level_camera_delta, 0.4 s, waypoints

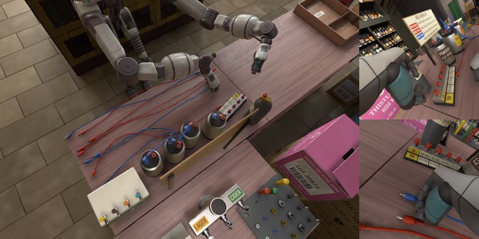R 271 1183 773, 4 98 19, 58 14 -80, 0, tips 24 46 133, 28 65 136, 9 56 79. L 491 990 760, -11 88 -45, 22 47 86, 10, tips 24 -36 133, 26 -80 135, 8 -54 93. Base. Camera 1184, 4 91 40, 100 -4 0

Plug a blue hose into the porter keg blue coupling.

R493346462455471507501t501509495i502490494m500500500 L500500500500500500499t500500499i500500500m500500500 B500500500
